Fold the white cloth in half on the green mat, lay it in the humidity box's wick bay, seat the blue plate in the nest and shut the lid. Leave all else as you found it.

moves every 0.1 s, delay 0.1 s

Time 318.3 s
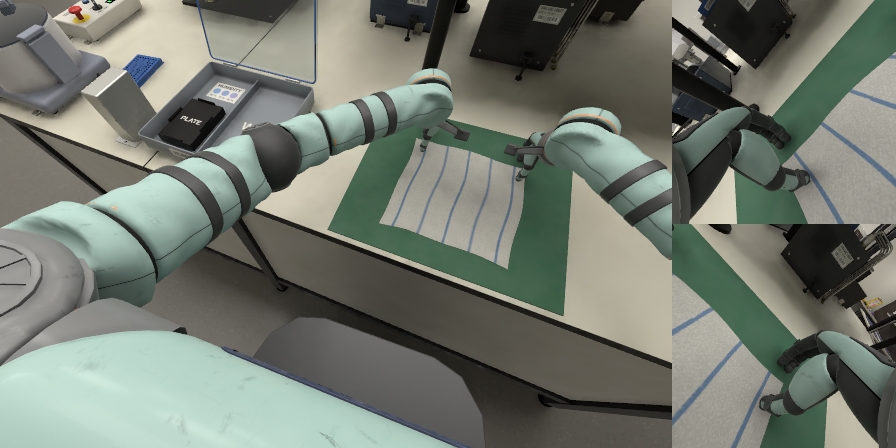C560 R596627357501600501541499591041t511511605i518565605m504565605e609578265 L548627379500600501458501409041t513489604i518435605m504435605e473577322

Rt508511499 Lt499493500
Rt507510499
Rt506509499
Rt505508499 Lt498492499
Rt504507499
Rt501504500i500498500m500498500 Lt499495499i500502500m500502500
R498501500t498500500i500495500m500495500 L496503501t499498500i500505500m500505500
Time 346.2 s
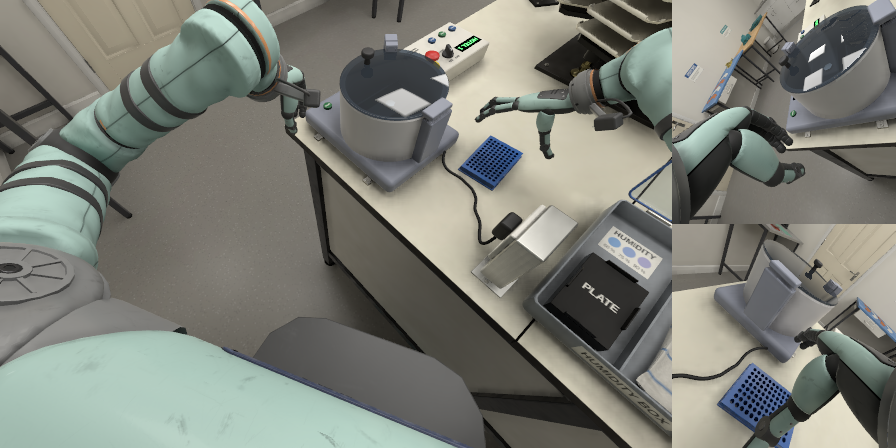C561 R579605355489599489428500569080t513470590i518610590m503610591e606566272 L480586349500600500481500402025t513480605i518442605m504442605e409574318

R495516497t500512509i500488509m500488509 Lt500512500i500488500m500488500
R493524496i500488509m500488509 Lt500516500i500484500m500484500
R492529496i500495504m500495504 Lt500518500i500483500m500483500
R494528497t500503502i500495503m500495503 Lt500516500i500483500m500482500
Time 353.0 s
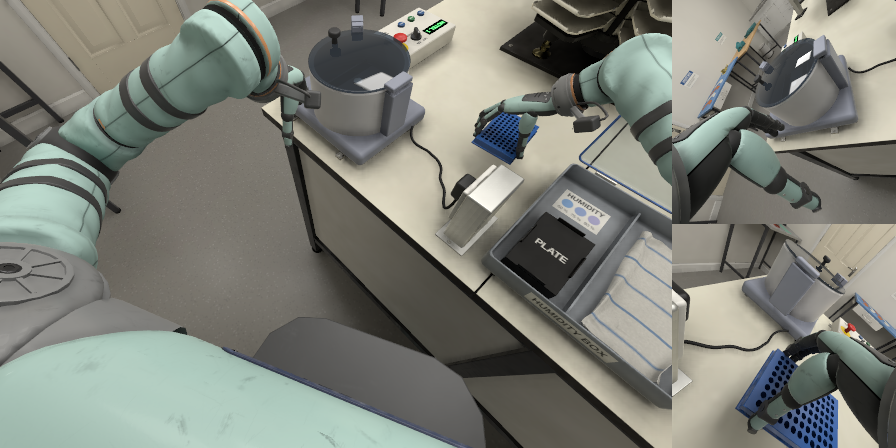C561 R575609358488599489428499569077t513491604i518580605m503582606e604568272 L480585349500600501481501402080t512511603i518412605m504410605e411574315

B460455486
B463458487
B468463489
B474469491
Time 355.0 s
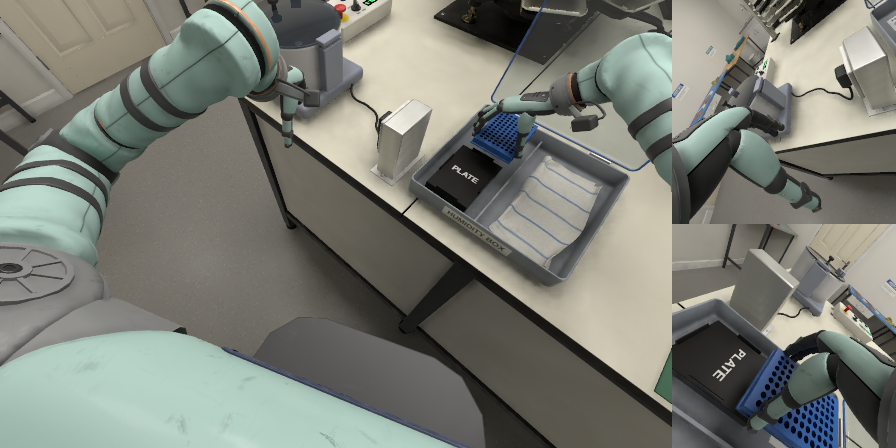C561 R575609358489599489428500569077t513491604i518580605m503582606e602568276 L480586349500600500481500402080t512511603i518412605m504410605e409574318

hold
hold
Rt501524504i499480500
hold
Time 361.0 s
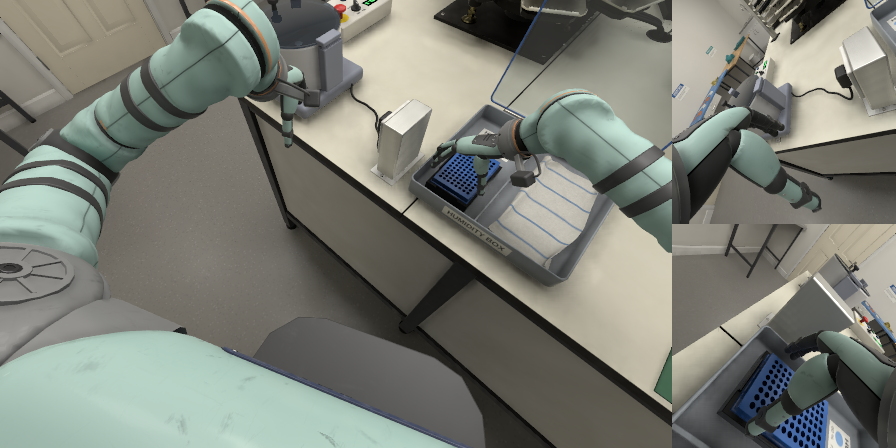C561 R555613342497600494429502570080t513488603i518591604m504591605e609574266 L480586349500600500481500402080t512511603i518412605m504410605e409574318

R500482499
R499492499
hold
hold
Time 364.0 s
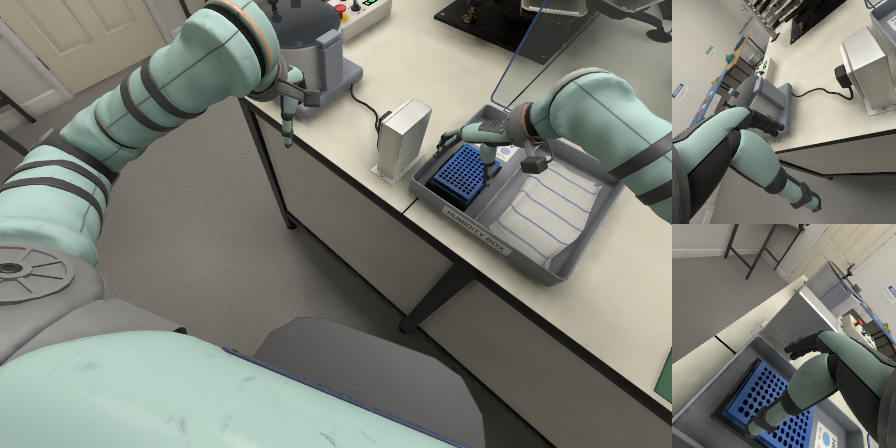C561 R556607342497600494429502570080t513489603i518590604m504590605e610571266 L480586349500600500481500402080t512511603i518412605m504410605e409574318

R508466500t500511502i500489502m500489501
R512456501t500510501i500491501m500488500
R513451501t500512500i500489500m500489500
R514449502500501500500t500511500i500489500m500489500
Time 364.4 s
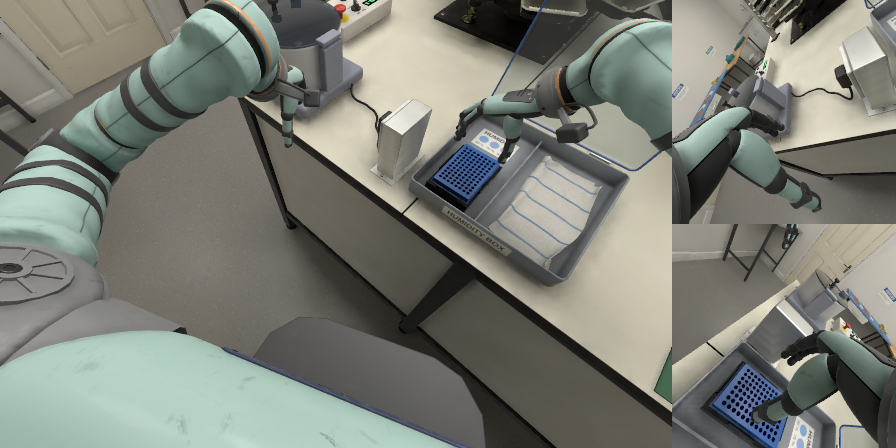C561 R560590343497600495429502570062t513502605i518577606m504576605e613561267 L480586349500600500481500402080t512511603i518412605m504410605e409574318

R517449504501503500500t499510500i500489500m500488500
R520450506502506500500t500502500i500497500m500499500
R523453509503510500500t500507499i500496499m500498499
R526457512505513500500t500500499i500498500m500497500
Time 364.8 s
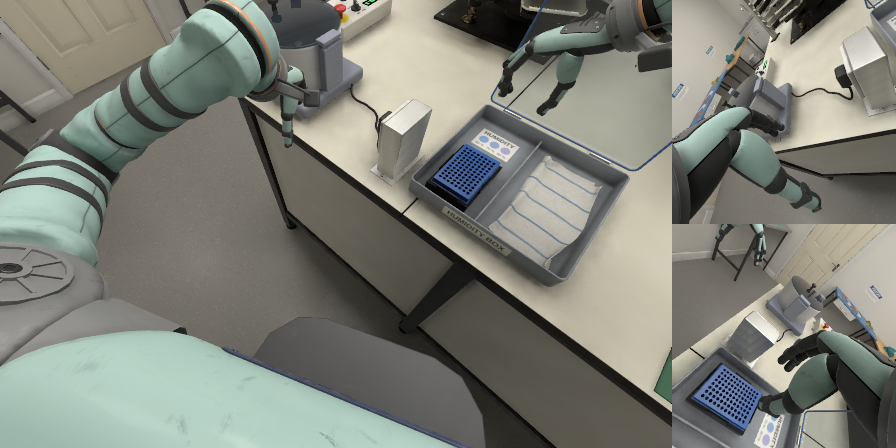C561 R569569346496600498436500576045t513510605i518568605m504569605e615548268 L480586349500600500481500402080t512511603i518412605m504410605e409574318

R528463513506515499500t500504500i500495500m500495500
R527469514507517499500t500504500m500499500
R525473514507517499500t501517498i500490499m500496499
R524477513507517499500t500501500i500499500m500499500
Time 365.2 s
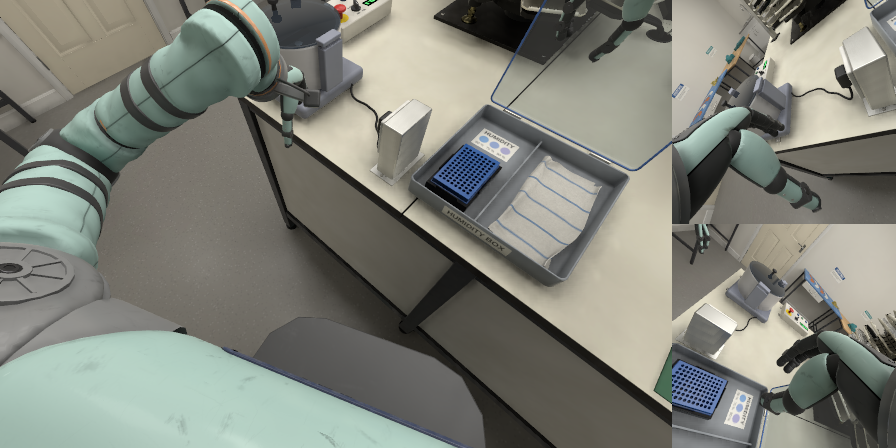C561 R581555353498600508456492589033t513518604i518562605m504564605e617540266 L480586349500600500481500402080t512511603i518412605m504410605e409574318

R523480513507517499500t500498500
R522482513507517500500
R521483513507517500500
R521484513507517499500
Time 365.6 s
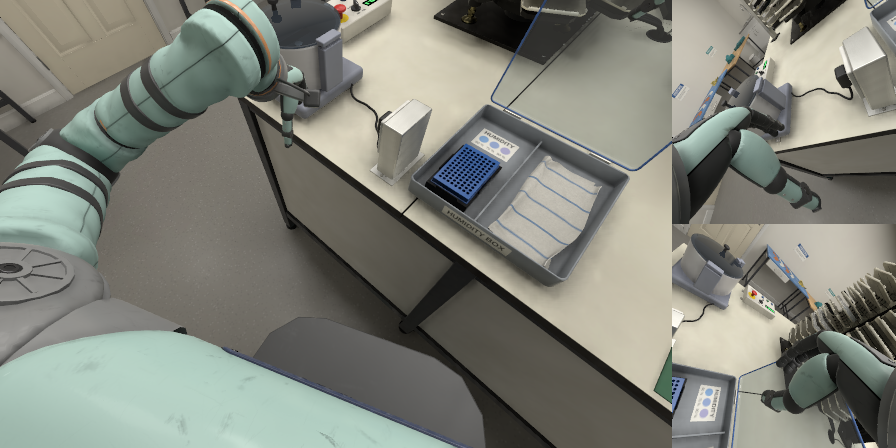C561 R591547360501598518481483597034t513516604i518563605m504564605e617537266 L480586349500600500481500402080t512511603i518412605m504410605e409574318

R520485512507517499500
R519486512507517499500
R520486513507517499500
R520486513507517499500
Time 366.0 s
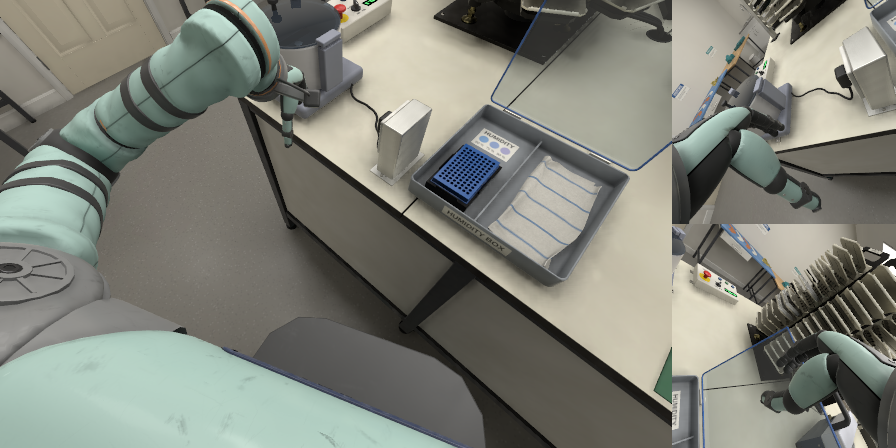C561 R601541367508596526506473596035t513516604i518563605m504564605e615534267 L480586349500600500481500402080t512511603i518412605m504410605e409574318

R520486513507517499500
R520486513507517499500
R521486513507517499500
R521486513507517499500
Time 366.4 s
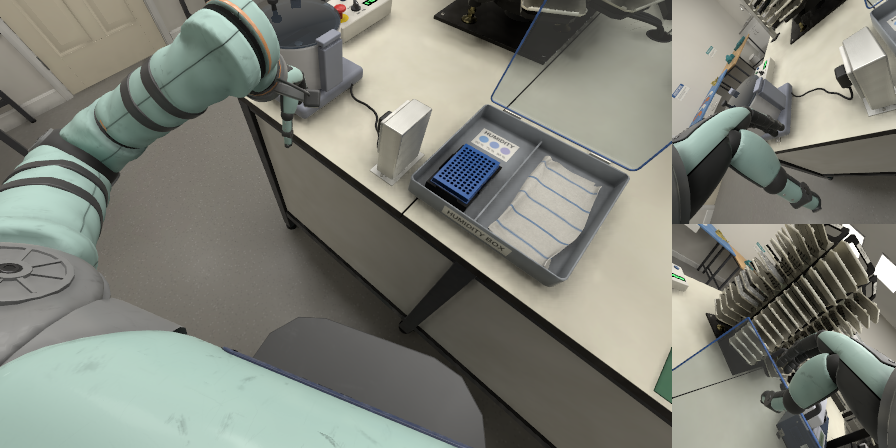C561 R611535373516593533530464588035t513516604i518563605m504564605e611531271 L480586349500600500481500402080t512511603i518412605m504410605e409574318

R520485513507516499500
R520486513507515499500
R515489510505512499500
R510492506503509499500
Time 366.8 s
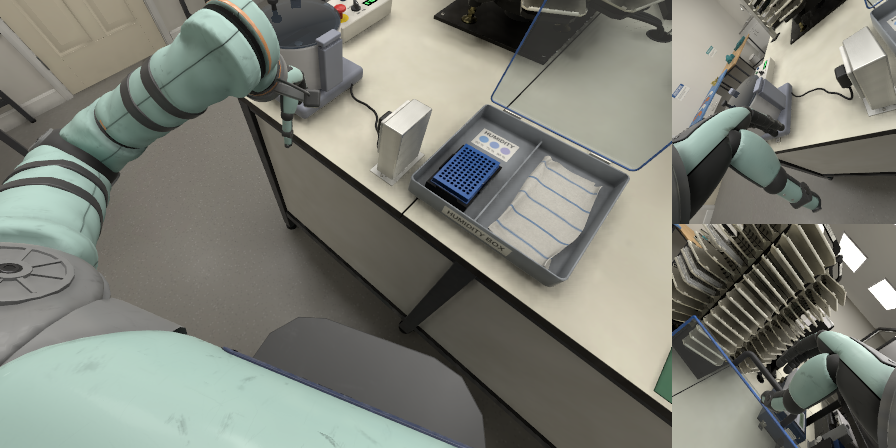C561 R619530379524590536548456576035t513516604i518563605m504564605e605528276 L480586349500600500481500402080t512511603i518412605m504410605e409574318

R507495503502506499500
R504496501502503499500
hold
R500498499
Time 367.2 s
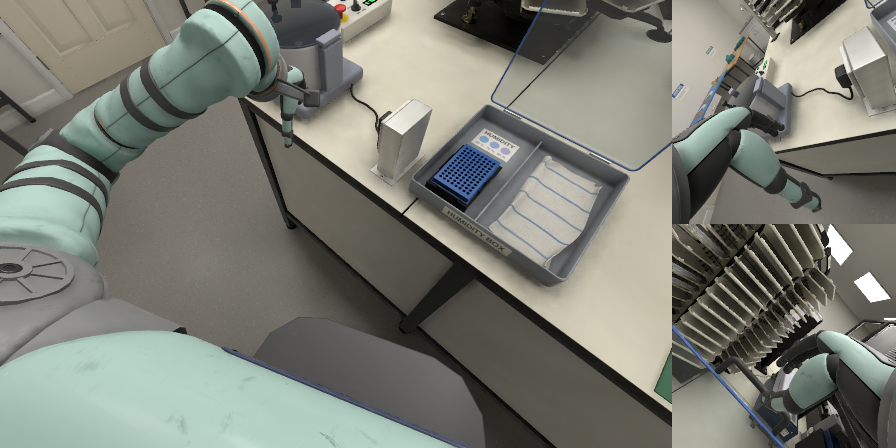C561 R622528381527589537552454572035t513516604i518563605m504564605e603527278 L480586349500600500481500402080t512511603i518412605m504410605e409574318

hold
hold
R500499498
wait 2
R500499497
hold
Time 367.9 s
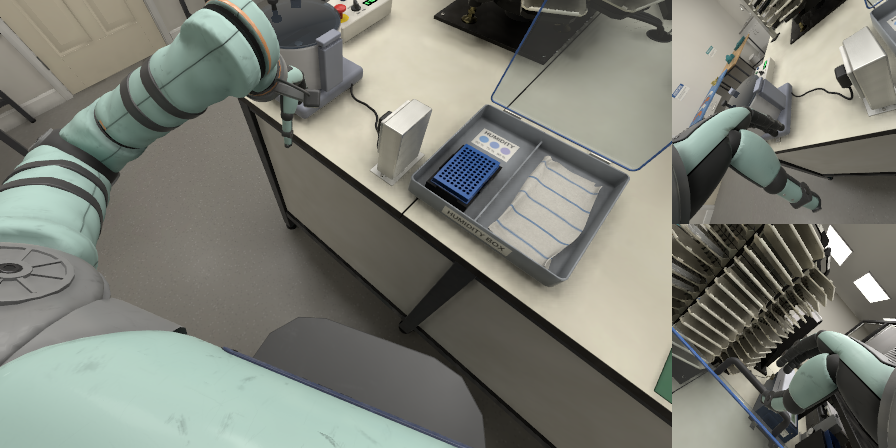C561 R622528381527589537552454572035t513516604i518563605m504564605e603527278 L480586349500600500481500402080t512511603i518412605m504410605e409574318

hold
hold
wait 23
R502507501
R504515504500501501500
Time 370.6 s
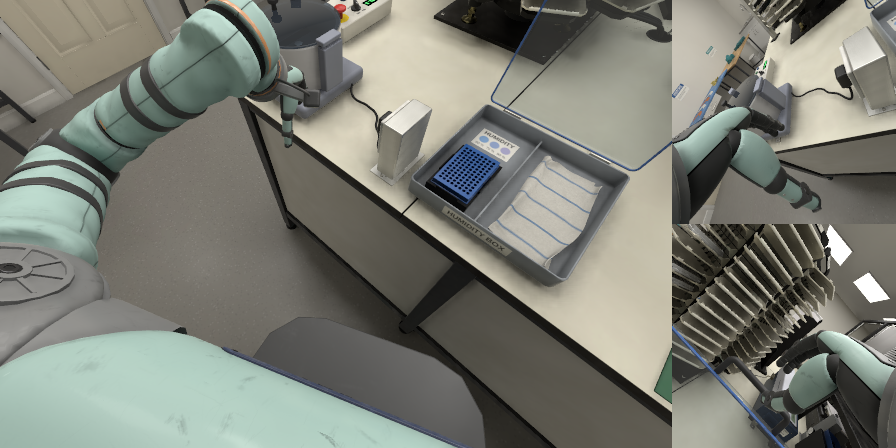C561 R622530381527589537552454572035t513516604i518563605m504564605e603528278 L480586349500600500481500402080t512511603i518412605m504410605e409574318

R505519506
R505519506
R503518503
R499514499501500499500
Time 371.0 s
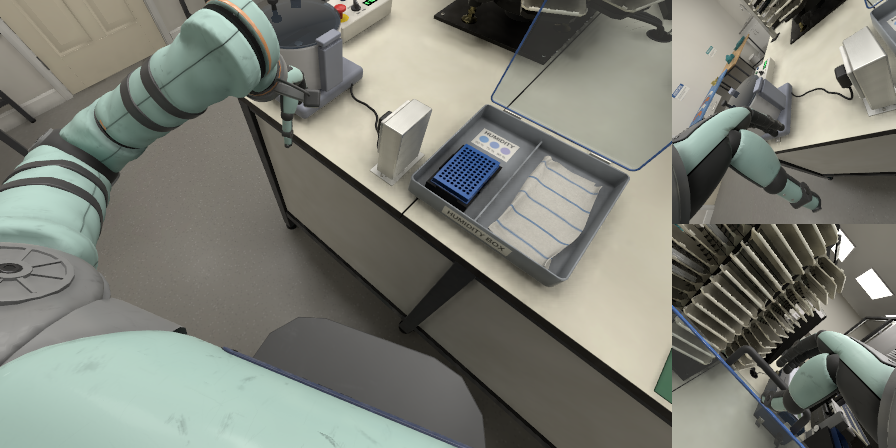C561 R624539384527589537553455572035t513516604i518563605m504564605e602532279 L480586349500600500481500402080t512511603i518412605m504410605e409574318

R491506490
R484499481501499500500
R481496478501499500500
R480495477e513502487
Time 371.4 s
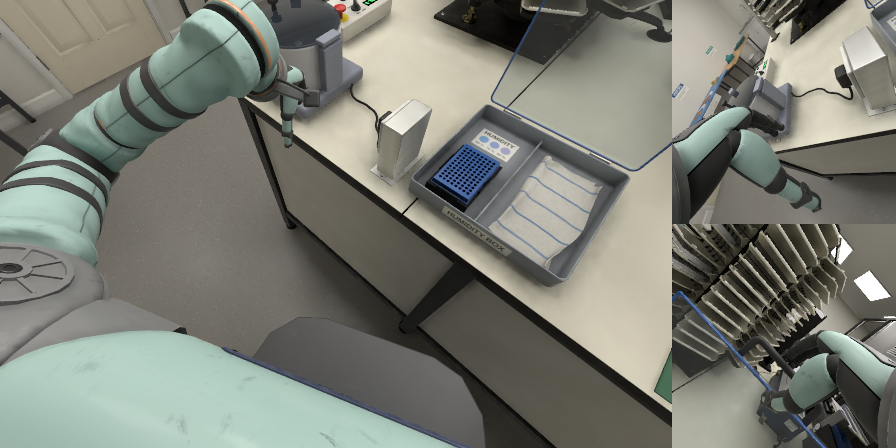C561 R618540378527588539552453571035t513516604i518563605m504564605e608535275 L480586349500600500481500402080t512511603i518412605m504410605e409574318

R476496474501499499500e514500486
R472498471501499499500
R469500468502499499500
R467502466503498499500
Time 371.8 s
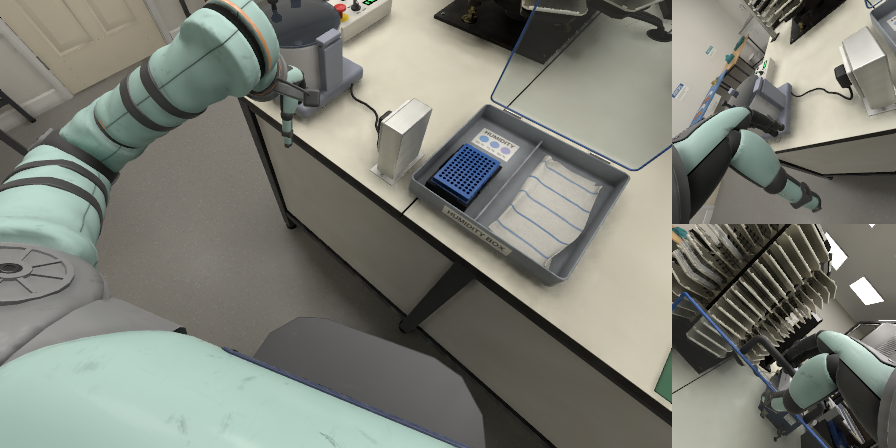C561 R606540366529586542550450571035t513516604i518563605m504564605e615536268 L480585349500600500481500402080t512511603i518412605m504410605e409574318

R467506466503497498500
R467509466503497498500
R467513466503498498500e506505492
R468516467503498498500
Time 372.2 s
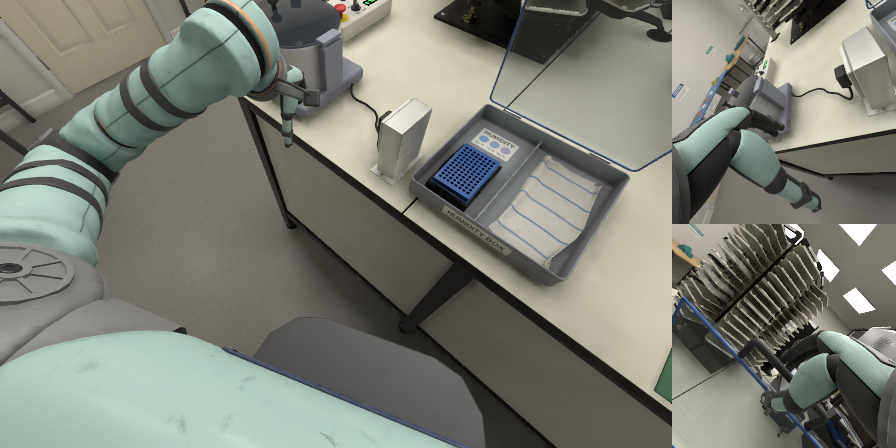C561 R592544352530583548545444569035t513515604i518563605m504564605e619539263 L480585349500600500481500402080t512511603i518412605m504410605e409574318

R469519469503498498500
R470523470503498498500
R472525471503498498500
R473528472503498498500t500500501
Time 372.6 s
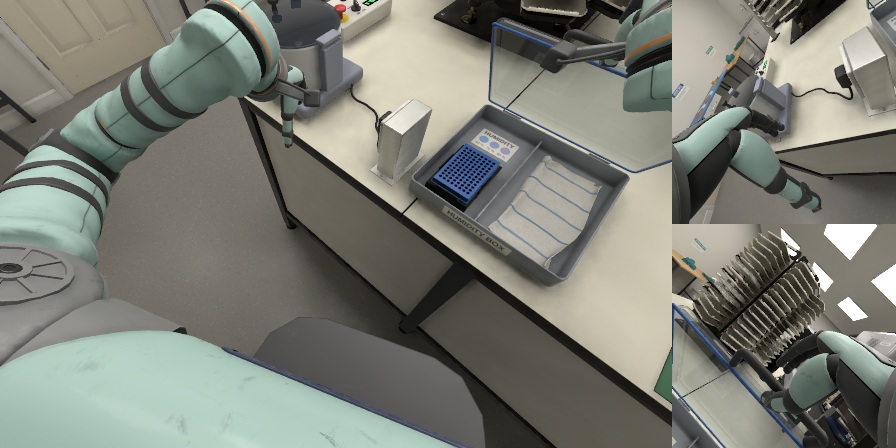C561 R579554339531579553541438567035t513515604i518563605m504564605e620546262 L480586349500600500481500402080t512511603i518412605m504410605e409574318

R474531473504499497500
R476533475505500497500e490533507
R478535477505501497500t499501500e487538506
R479537478505501497500e483550502
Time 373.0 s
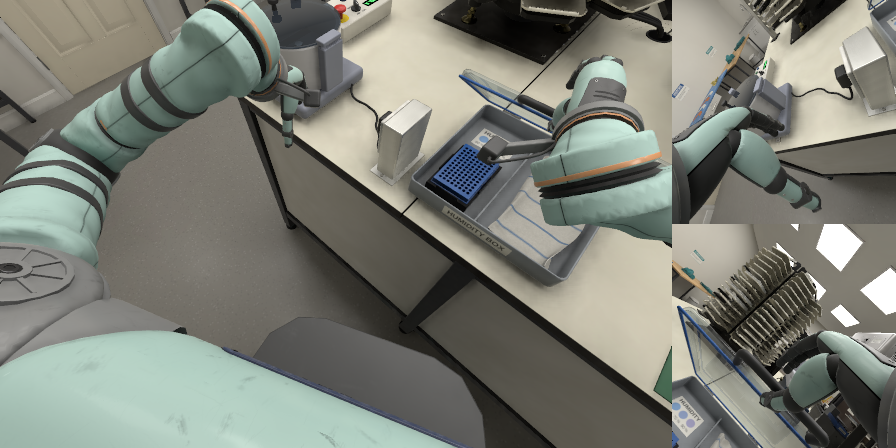C561 R569569329534573559537432563036t513515605i518563605m504564605e616561265 L480586350500600500481500402080t512511603i518412605m504410605e409575318

R480538480505501497500t500502500e481558494
R483539482505501497500e480555487
R486539484505502497500e483544484
R488538486505502497500t500501499e486535484
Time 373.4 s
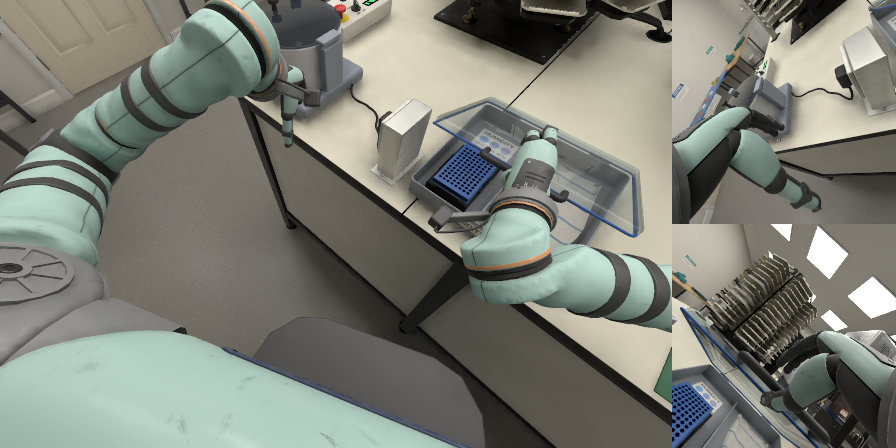C561 R562587321539567564535425556035t512515605i518563605m504564605e608585260 L480586350500600500481500402080t512511603i518412605m504410605e409575318

R490536489505501497500t500501499e489528485
R492534491504501497500e491524485
R495529493503501498500e492519486
R496525494503500498500e493515487
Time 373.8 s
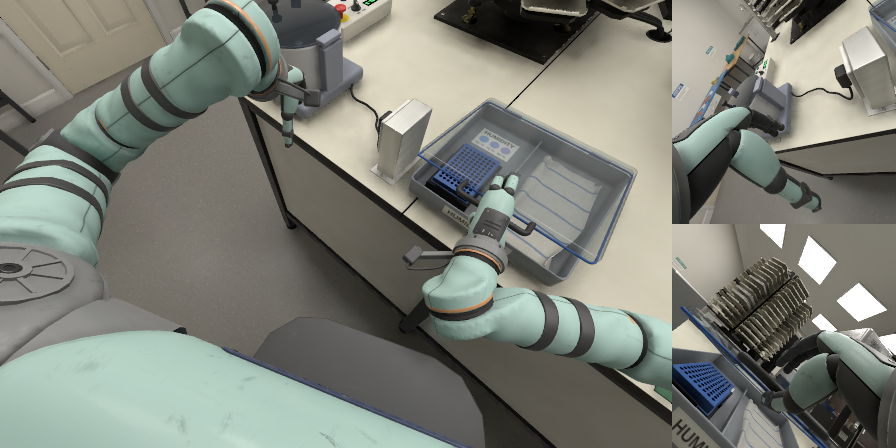C561 R558602318542561567533421551035t512515604i518563605m504564605e603596253 L480586350500600500481500402080t512511603i518412605m504410605e409574318

R497524495503500498500e493514488
R498523496503501498500e493511492
R498519497t501501500
R499514498501500500500
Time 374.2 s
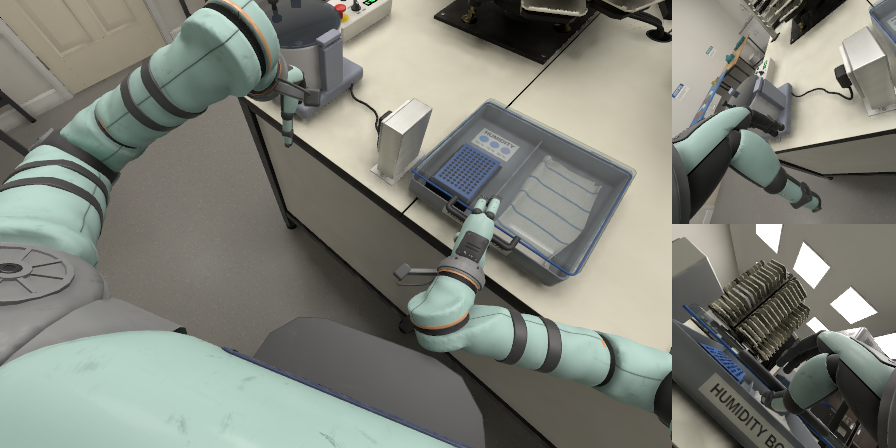C561 R557612317545557569531417547035t513516604i518563605m504564605e600601249 L480585350500600500481500402080t512511603i518412605m504410605e409574318

R499512498t500500501
R500510499t500499500
R501510499m499499500
R501511499m499497500
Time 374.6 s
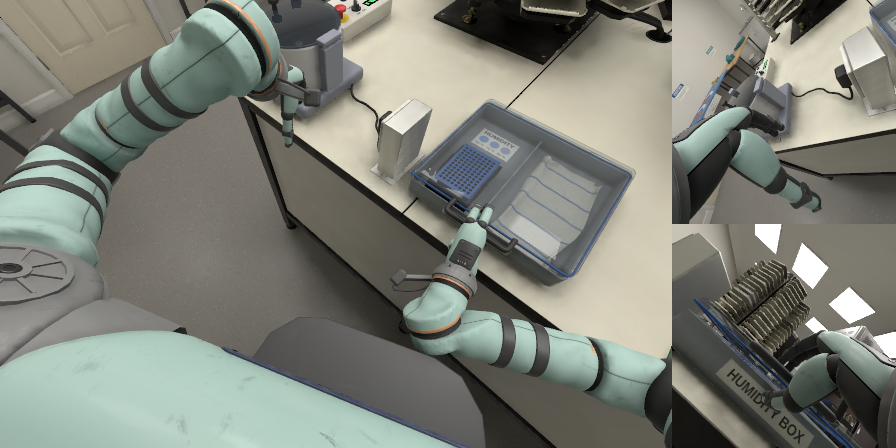C561 R557617316545556570531417546038t513516604i518566606m504567606e599602248 L481585350500600501481501402080t512511603i518412605m504410605e410575318

R501509500i500496500
hold
Rm500496499
Ri500496499m501495499
Ri500495499m501494499
hold
Ri499494499m500493499
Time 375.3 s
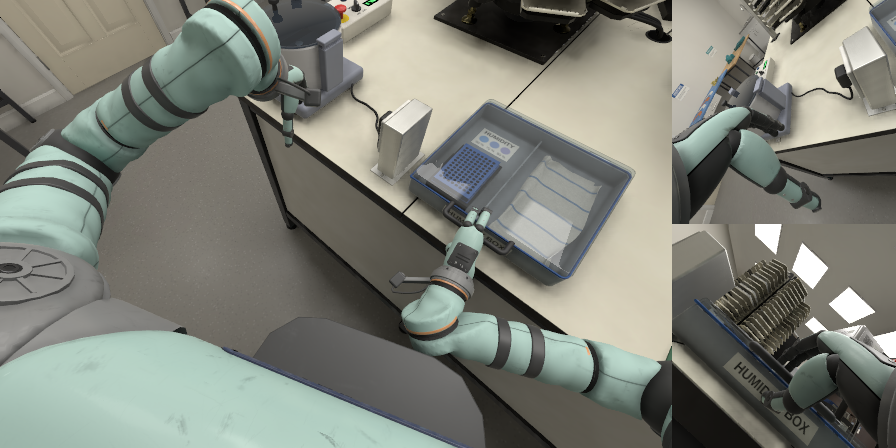C561 R557619316545555570531417546038t513515604i518565605m504566605e599603248 L481586350500600500481500402080t512511603i518412605m504410605e410575318

R499498497t500493500i499503500m500501500
R495492491t500487500i499510500m500508500
R492483485t500483500i500517500m500516500
R490473482t500488500i500513500
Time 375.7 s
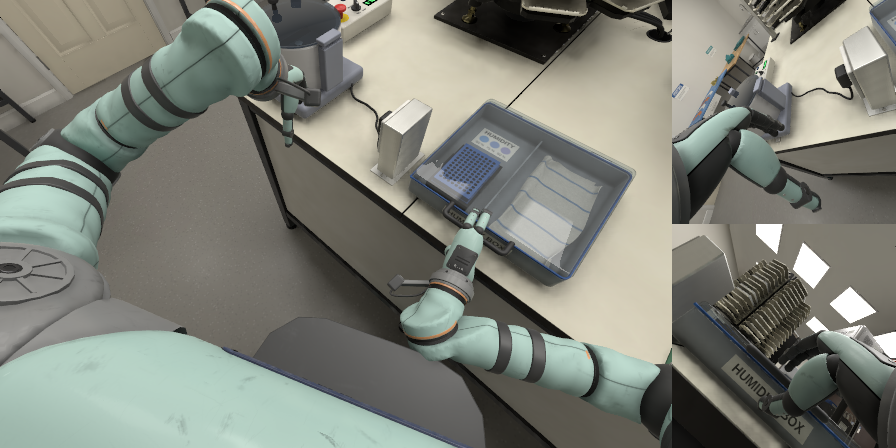C561 R554616313544556570531417547057t513504604i517575605m503573606e598604245 L480586350500600500481500402080t512511603i518412605m504410605e409574318

R491466484
R494462490
R497462495
R498462497
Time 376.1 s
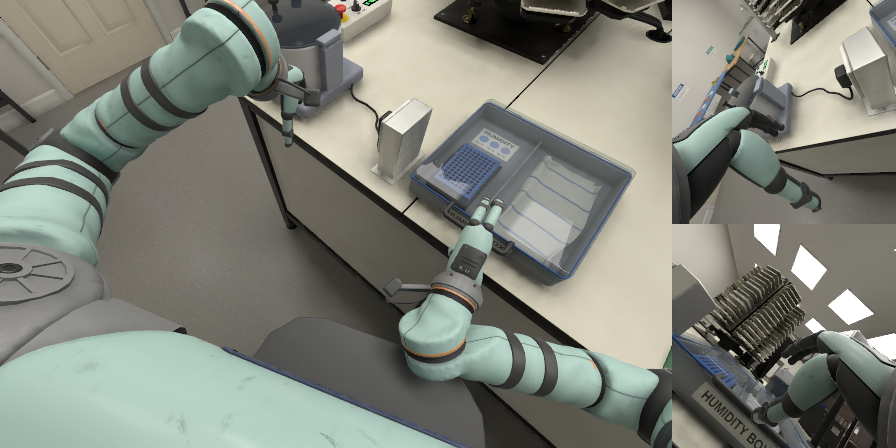C561 R552600308544557569531418548071t513498604i517581605m503581605e596605246 L481585350500600500481501402080t512511603i518412605m504410605e410575318

R499467497e493502504
R499476497
R500486498
R500493498
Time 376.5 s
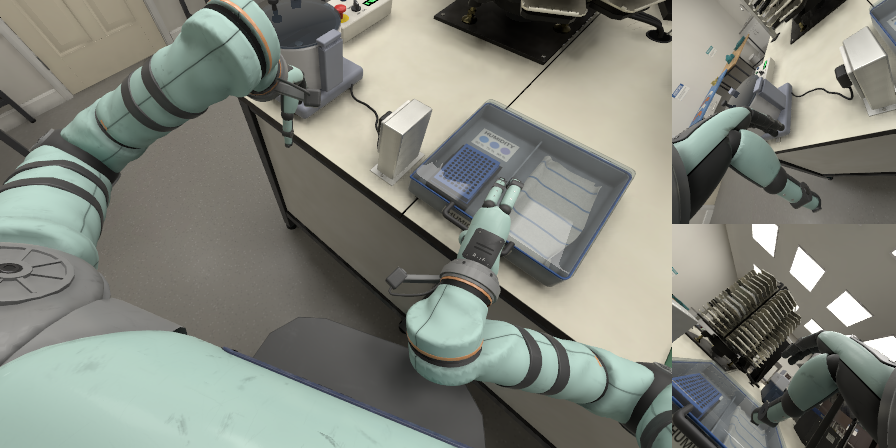C561 R551590308544557569531418548071t513498604i517581605m503581605e594606248 L481586350500600500481500402080t512511603i518412605m504410605e410575318

hold
hold
hold
R501499499
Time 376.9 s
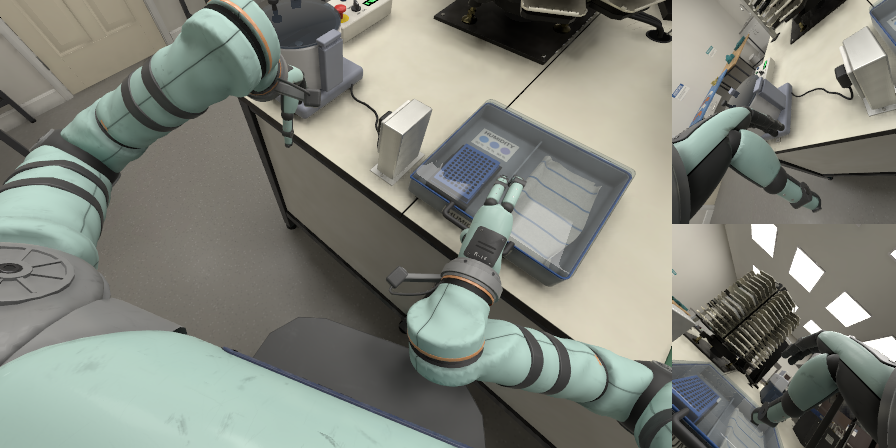C561 R551589307544557569531418547071t513498604i517581605m503581605e593606248 L481586350500600500481500402080t512511603i518412605m504410605e409575318

hold
R500499499
hold
hold
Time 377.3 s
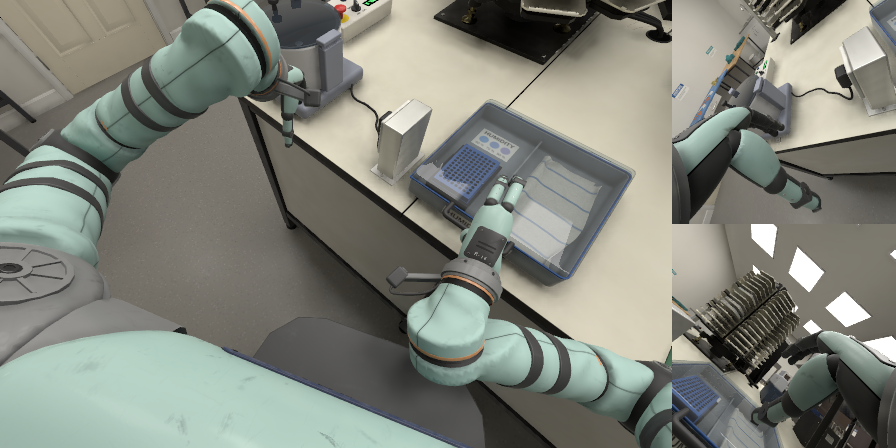C561 R551590308545556570531417547071t513498604i517581605m503581605e593606248 L481586350500600500481500402080t512511603i518412605m504410605e409575318

hold
hold
hold
hold
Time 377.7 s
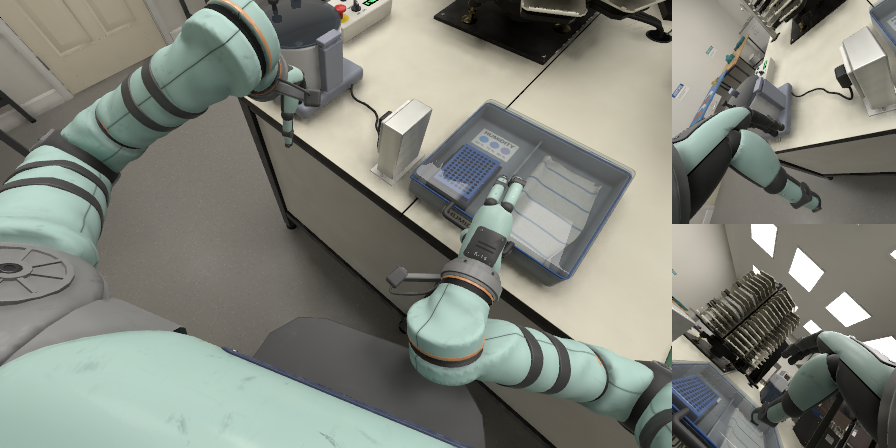C561 R551590308545556570531417547071t513498604i517581605m503581605e593606248 L481586350500600500481500402080t512511603i518412605m504410605e409575318

done
